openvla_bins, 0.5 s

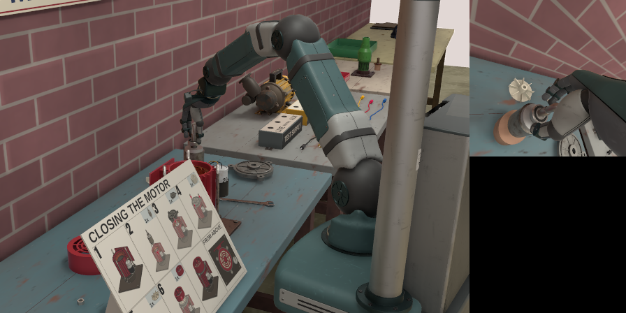R -115 -57 1747, -2 94 34, -50 -31 81, 46, tips 15 17 124, 24 78 125, 6 78 125. Base. Camera 720, 2 -94 -34

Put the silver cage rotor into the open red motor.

128 138 131 128 128 128 107 128 129 128 128 125 128 128 124 129 128 128 128
